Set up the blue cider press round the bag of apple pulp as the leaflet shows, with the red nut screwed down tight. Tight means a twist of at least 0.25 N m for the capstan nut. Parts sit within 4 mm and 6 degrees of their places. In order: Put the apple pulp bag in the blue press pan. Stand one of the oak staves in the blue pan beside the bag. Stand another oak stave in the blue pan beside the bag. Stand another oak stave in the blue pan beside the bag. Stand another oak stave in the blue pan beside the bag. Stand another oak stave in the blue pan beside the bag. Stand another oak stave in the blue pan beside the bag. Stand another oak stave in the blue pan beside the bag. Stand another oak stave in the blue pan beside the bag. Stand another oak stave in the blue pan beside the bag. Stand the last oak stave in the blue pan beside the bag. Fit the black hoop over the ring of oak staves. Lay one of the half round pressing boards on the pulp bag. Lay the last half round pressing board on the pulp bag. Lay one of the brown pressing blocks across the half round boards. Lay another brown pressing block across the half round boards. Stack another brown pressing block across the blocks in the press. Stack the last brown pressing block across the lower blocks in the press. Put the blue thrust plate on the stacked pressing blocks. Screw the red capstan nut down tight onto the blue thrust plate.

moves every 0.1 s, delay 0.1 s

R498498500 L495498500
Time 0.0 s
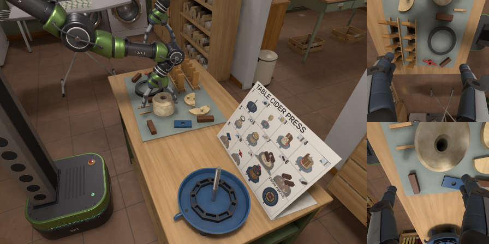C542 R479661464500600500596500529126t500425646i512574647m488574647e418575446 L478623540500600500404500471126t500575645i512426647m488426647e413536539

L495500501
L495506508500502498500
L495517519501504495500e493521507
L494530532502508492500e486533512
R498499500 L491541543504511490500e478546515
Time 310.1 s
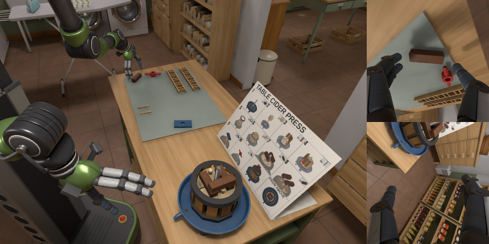C542 R473619320576564490563423492126t500425646i512574647m488574647e362599335 L438678561519598491539500592103t500561646i512440647m488440647e411596468

L499499498
hold
L499499499
hold
L500502499t500496500i500504500m500504500
L500508498501499500500
L500514497t500496500i500504500m500504500
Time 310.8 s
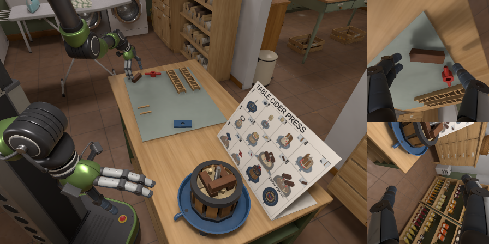C542 R473619320576564490563423492126t500425646i512574647m488574647e362599335 L438678560519598491539500592100t500559646i512442647m488442647e411596468

L500517498t500496500i500504500m500504500
L500515498t500496500i500504500m500504500
L500510499t500495500i500504500m500504500
L499506499t500495500i500504500m500504500
Lt500495500i500504500m500505500
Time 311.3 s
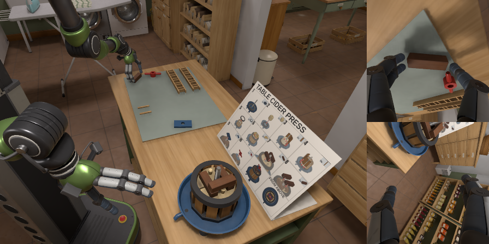C542 R473619320576564490563423492126t500425646i512574647m488574647e362599335 L439684560519598492538500592088t500553646i512448647m488448647e411595469

Lt500495500i500504500
Lt500495500i500505500m500505500
Lt500495500i500505500m500505500
Lt500500499i500505500
Lt500498500i500501500m500501500
Lt500494500i500503500m500503500
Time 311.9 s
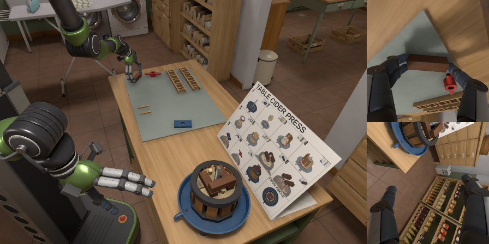C542 R473619320576564490563423492126t500425646i512574647m488574647e362599335 L438685560519598492538500592077t500548645i512453647m488453647e411595469

L500497499t500489500i500505500m500505500
L500488499i500506500m500506500
L501477499500502501500t500490500i500508500m500508500
L507469498501510505500
L516467496503521511500
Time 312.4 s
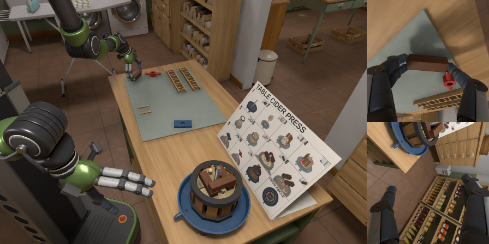C542 R473619320576564490563423492126t500425646i512574647m488574647e362599335 L439679560518598492541500591075t500546645i512453647m488453647e411596467

L527469493506532518500
L534472491508541522500
L539476489511546524500
L542478487513548523500
L543480485514548522500
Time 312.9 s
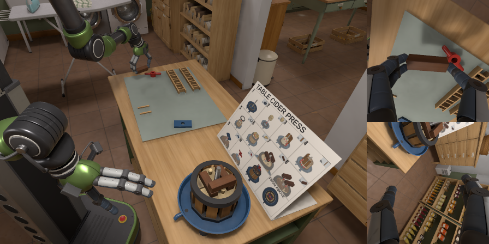C542 R474619320576564490563423492126t500425646i512574647m488574647e362599335 L452668557487599504581509558075t500546646i512453647m488453647e417597464

L544480484516549520500
L545480482517549519500
L546480480517549517500
L548479478518548516500
L549478477518548515500
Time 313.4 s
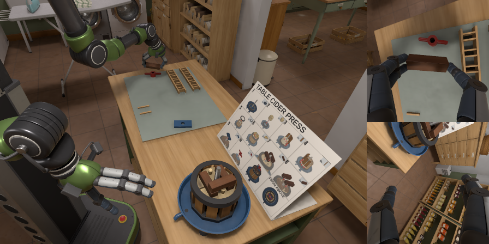C542 R474619320576564490563423492126t500425646i512574647m488574647e362599335 L470660550476588541596527498075t500546646i512453647m488453647e419598456

L551477474518547514500
L552476472518547513500
L553475469518546513500
L554475467518546512500
L553476464517545512500
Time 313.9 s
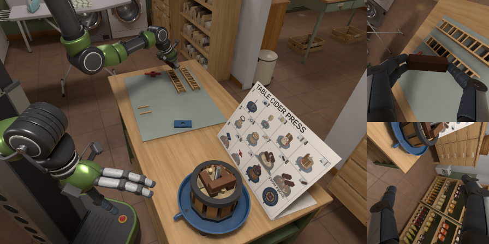C542 R474619320576564490563423492126t500425646i512574647m488574647e362599335 L490652540496572569574549454075t500546646i512453647m488453647e418599449

L553476461516545511500
L551477458516544511500
L550477455516543511500
L548478452516542511500
L546479449515541511500
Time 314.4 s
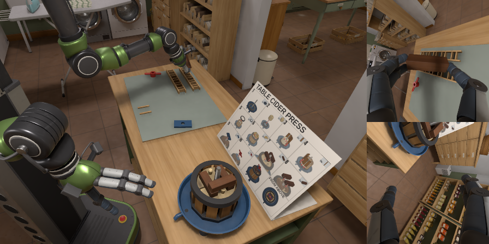C542 R474619320576564490563423492126t500425646i512574647m488574647e362599335 L512642524532556576528571436075t500546646i512453647m488453647e417600445

L544481447515541511500
L542482445516540510500
L540483444516540510500
L537484442516539509500
L535485440517539509500
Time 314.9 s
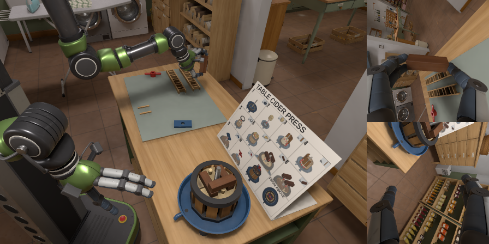C542 R474619320576564490563423492126t500425646i512574647m488574647e362599335 L532634499567547557479586454075t500546646i512453647m488453647e419600443

L532487439517539508500
L529488437517539507500
L527489436517539506500
L524490435517539506500
L521492433517539505500
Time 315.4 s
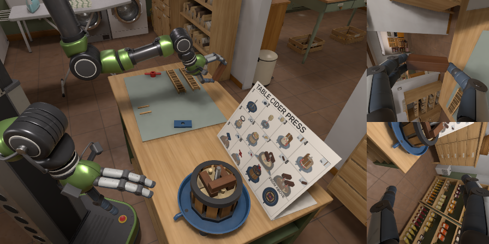C542 R474619320576564490563423492126t500425646i512574647m488574647e362599335 L545629472586544526455589495075t500546646i512453647m488453647e421600442

L518493432517539505500
L515494431517540505500
L512495431518540506500
L508496431518541506500
L505497430518541506500
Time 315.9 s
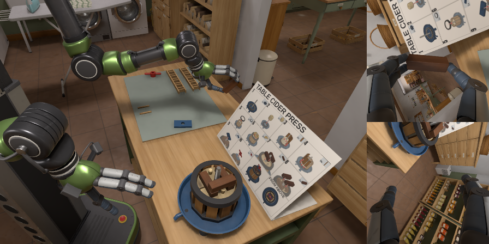C542 R474619320576564490563423492126t500425646i512574647m488574647e362599335 L551627443586550488459581542075t500546646i512453647m488453647e425599439

L501497430518541506500
L498498431519542506500
L494499431520542506500
L492499433521543505500
L488500433521544505500
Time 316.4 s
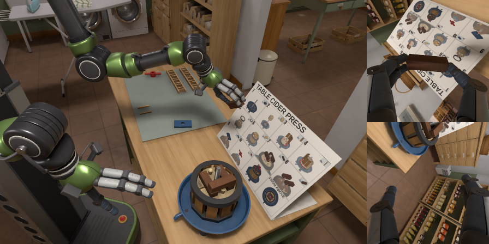C542 R474619320576564490563423492126t500425646i512574647m488574647e361599335 L550627417568562461485564575075t500546646i512453647m488453647e430598437

L486499435521544505500
L483500436522545505500
L480499438523545504500
L478500440524546503500
L475500442525546502500
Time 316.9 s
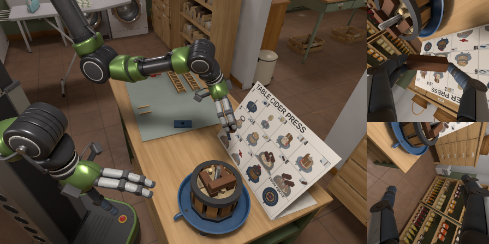C542 R474619320576564490563423492126t500425646i512574647m488574647e361599335 L542628388531582451540535585075t500546646i512453647m488453647e438595428

L474501443526546500500
L473503445526545498500
L473505448525543496500
L475510457522537496500
L479514466517529495500
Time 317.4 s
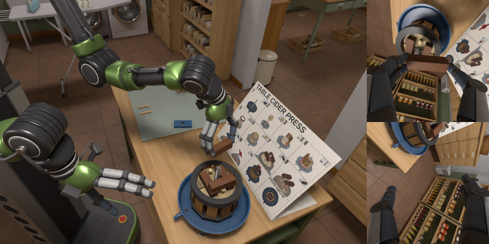C542 R473619320576564490563423492126t500425646i512574647m488574647e361599335 L531630367508596473585507552075t500546646i512453647m488453647e439593419

L486520480511518496500
L492523490505509498500
L496518497
L498510500500501500500
hold
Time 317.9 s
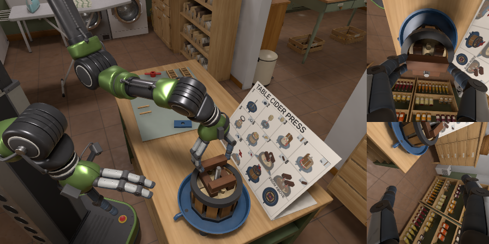C542 R473619320576564490563423492126t500425646i512574647m488574647e361599335 L527638362508598481592500538075t500546646i512453647m488453647e437593417

hold
hold
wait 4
L500499502
hold
hold
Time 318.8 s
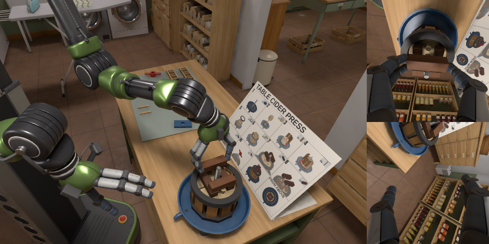C542 R473619320576564490563423492126t500425646i512574647m488574647e361599335 L527638362508598481592500538075t500546646i512453647m488453647e437593417

hold
L499503501501500500500
L499508501502500500500
L499512501503500500500
L499514500
L499514500
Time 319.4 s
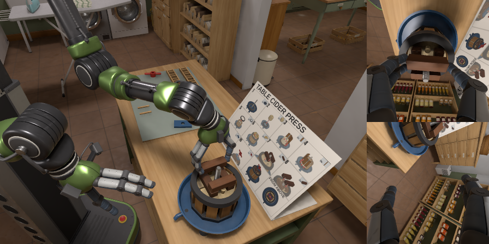C542 R473619320576564490563423492126t500425646i512574647m488574647e361599335 L527641362508598483592499538075t500546646i512453647m488453647e438593416

L499512500
L499508501
hold
hold
hold
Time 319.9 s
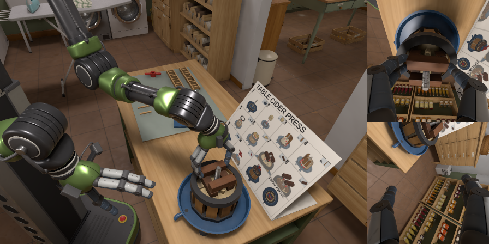C542 R473619320576564490563423492126t500425646i512574647m488574647e361599335 L527645362508598483592499538075t500546646i512453647m488453647e438593416

Lt500495500i500504500m500504500
Lt500499500i500500501m500500501
Lt500502500i500498500m500498500
Lt500503500i500497500m500497500
Lt500504500i500496500m500496500
Lt500509500i500493500m500493500
Lt500516500i500486500m500486500
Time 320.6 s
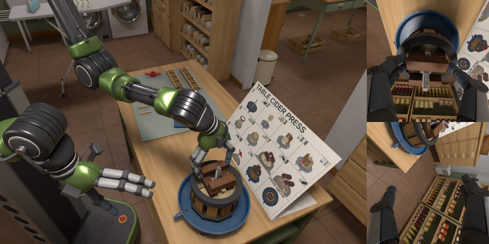C542 R474619320576564490563423492126t500425646i512574647m488574647e361599335 L527645362508598483592499538086t500551646i512448647m488448647e438593416

hold
hold
hold
L499493501
L499482501
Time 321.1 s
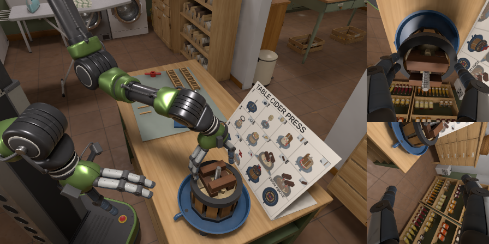C542 R473619320576564490563423492126t500425646i512574647m488574647e361599335 L527645362508598483592499538111t500564646i512436647m488436647e438593416

L499472501496495501500
L499468502489486503500
L499472503480475504500
L499481504474466504500
L498490506471461503500
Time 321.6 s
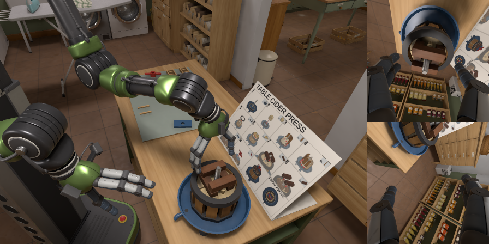C542 R473619320576564490563423492126t500425646i512574647m488574647e361599335 L527634362510594468582511557111t500564646i512436647m488436647e437593418

L498495508470459501500
L498498511470458499500
L499499513471458498500
L499500515472458498500
L500500517473458498500
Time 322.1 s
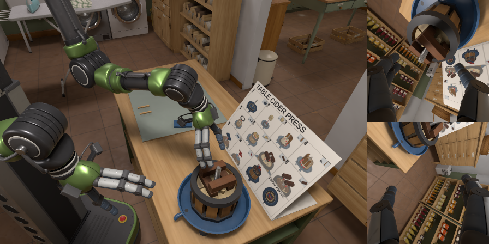C542 R473619320576564490563423492126t500425646i512574647m488574647e361599335 L528633366536576445539541582111t500564646i512436647m488436647e428597426

L500500520474459498500
L500499523475460498500
L500499526475460499500
L500499529476461499500
L500500531477462499500
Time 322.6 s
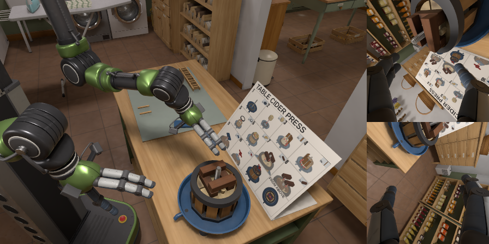C542 R473619320576564490563423492126t500425646i512574647m488574647e361599335 L529632375568556452494570572111t500564646i512436647m488436647e418600433

L500501533478463499500
L499502534478463500500
L498503536479463500500
L497504537479464501500
L497506538479464501500
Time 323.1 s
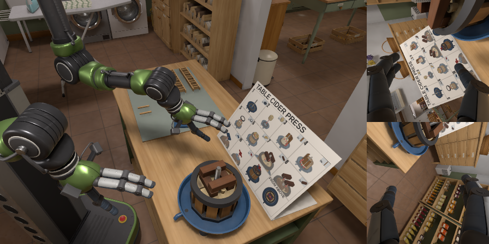C542 R473619320576564490563423492126t500425646i512574647m488574647e362599335 L530633389587545477465586536111t500564646i512436647m488436647e412600437

L496506538479465501500
L495508538479465501500
L494509539479465501500
L494510539479465500500
L493511540479465499500
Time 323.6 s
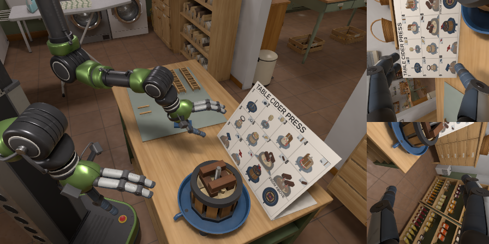C542 R473619320576564490563423492126t500425646i512574647m488574647e362599335 L529636406589544508457589489111t500564646i512436647m488436647e408600439

L492512540479465498500
L491514539479464498500
L490516539479464498500
L488517539479463497500
L487518539479463497500
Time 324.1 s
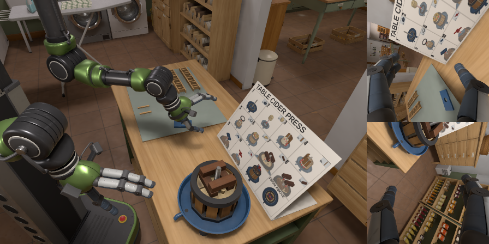C542 R473619320576564490563423492126t500425646i512574647m488574647e362599335 L525642422578550538476580445111t500564646i512436647m488436647e405600440

L486519538478462498500
L486520538478461499500
L485520537478460499500
L485521535477459500500
L484521533476458500500
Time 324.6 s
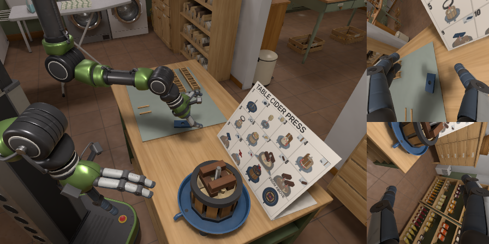C542 R474619320576564490563423492126t500425646i512574647m488574647e362599335 L520651438552564557515558420111t500564646i512436647m488436647e404600440

L484520531476457500500
L484520528475456500500
L485519526475456500500
L485518524474455500500
L486517522473455500500
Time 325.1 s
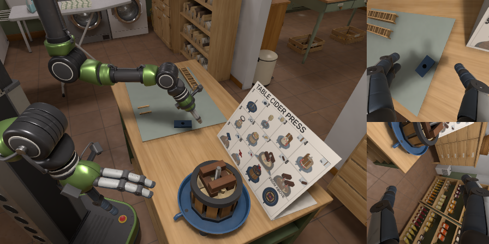C542 R473619320576564490563423492126t500425646i512574647m488574647e362599335 L513660450516584551564531429111t500564646i512436647m488436647e407600439

L487517520472454498500
L487517518472454497500
L487519517472454495500
L487521515472456494500
L489525512476462493500
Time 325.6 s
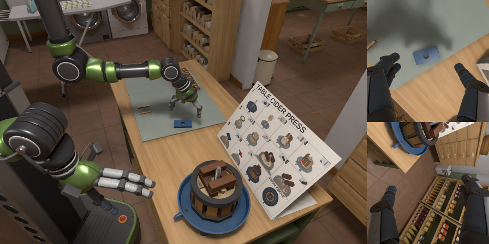C542 R474619320576564490563423492126t500425646i512574647m488574647e362599335 L508668457497599517597507476111t500565646i512436647m488436647e408600439

L491529508483472494500
L495526504490483496500
L497517502
hold
hold
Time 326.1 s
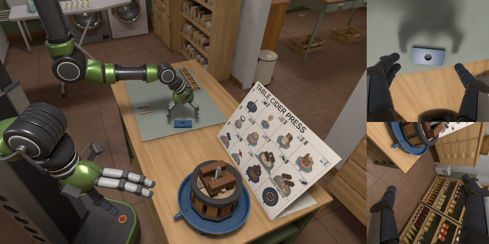C542 R474619320576564490563423492126t500425646i512574647m488574647e362599335 L506677459500600500600500501111t500565646i512436647m488436647e407600439

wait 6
L499500499
hold
hold
L499499499
hold
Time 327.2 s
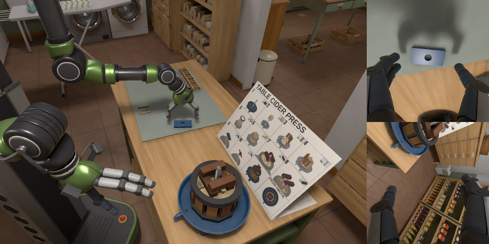C542 R474619320576564490563423492126t500425646i512574647m488574647e362599335 L506677458500600500600500501111t500565646i512436647m488436647e407600439

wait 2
L499508500t500495500i500504500m500504500
L500516500500500499500
L500523500
L500523500t500496500i500504500m500504500
L499518500t500496500m500504500
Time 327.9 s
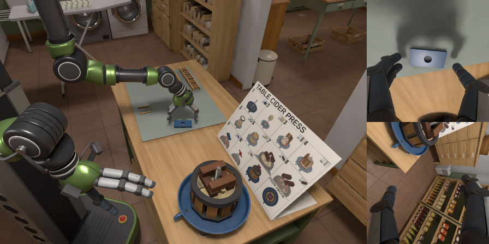C542 R474619320576564490563423492126t500425646i512574647m488574647e362599335 L506682458500600500600500501102t500560646i512440647m488440647e409600439

L499512500t500496500i500504500m500504500
Lt500496500i500504500m500504500
Lt500496500i500504500m500504500
Lt500495500i500504500m500504500
Lt500495500i500505500m500505500
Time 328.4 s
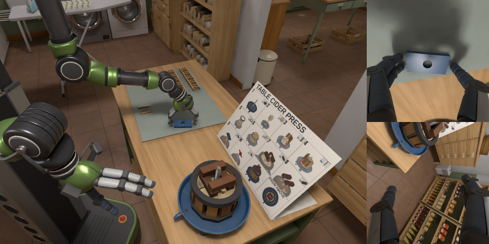C542 R473619320576564490563423492126t500425646i512574647m488574647e362599335 L506686458500600500600500501092t500554646i512444647m488445647e410600439

Lt500495500i500505500m500505500
Lt500495500i500505500m500505500
Lt500495500i500505500m500505500
Lt500501500i500505500m500505500
Li500506500m500506500
Lt500499500i500501500m500501500
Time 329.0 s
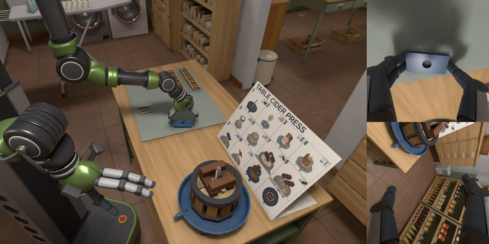C542 R474619320576564490563423492126t500425646i512574647m488574647e362599335 L506686458500600500600500501082t500549646i512449646m488449646e410600439

Lt500492500i500505501m500505501
Lt500485499i500509500m500509500
Lt500482498i500514500m500514500
hold
L499494500t500484499i500516500m500516500
L499483500
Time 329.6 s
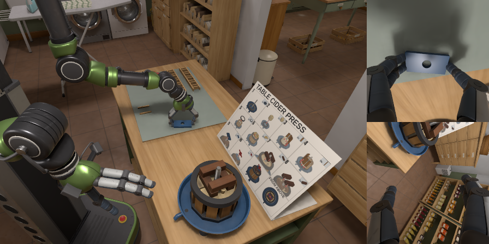C542 R474619320576564490563423492126t500425646i512574647m488574647e362599335 L506686458500600500600500501078t500546645i512450646m488450646e410600439

L500471496501502499500
L502461488501505499500
L505456473500509500500
L510454456500514500500
L514455442500519500500
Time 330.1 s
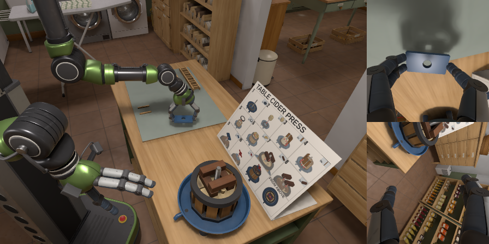C542 R473619320576564490563423492126t500425646i512574647m488574647e362599335 L508672451501600500600499492078t500547645i512451647m488451647e406600439

L515458433500522500500
L517460429499524500500
L517461427499524500500
L517462427499524500500
L516462427499524501500
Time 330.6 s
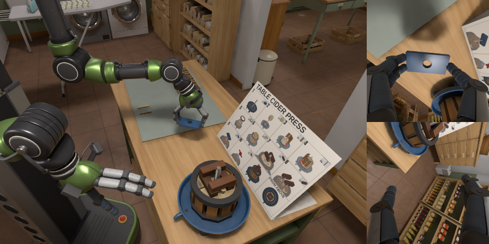C542 R474619320576564490563423492126t500425646i512574647m488574647e362599335 L514656423501600501592500461078t500547645i512451647m488451647e411600438

L517462426499524501500
L518461426499524500500
L518462426499525500500
L517461427499525500500
L517461427499525500500
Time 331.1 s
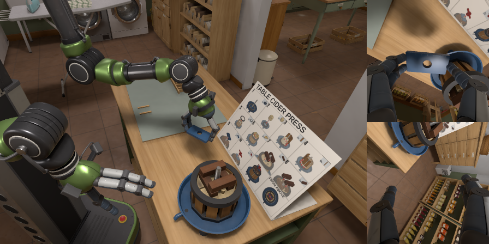C542 R474619320576564490563423492126t500425646i512574647m488574647e362599335 L521642393500600501574500433078t500547645i512451647m488451647e427598432

L517461427500524500500
L517463428499523500500
L516466431499522500500
L513474440499520500500
L511485451499517500500
